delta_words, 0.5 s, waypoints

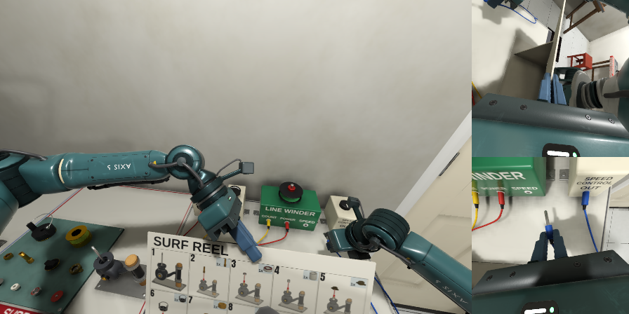R 288 514 291, -3 93 36, 100 0 9, 13. L 34 335 179, 60 65 -46, -12 -50 -86, 3. Base. Camera 591, 0 56 83, 100 0 0

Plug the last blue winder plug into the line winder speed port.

R left 49 down 34 away 36 tipaway 9 cw 13 close 13 L right 0 tipaway 0 close 3 B500500500
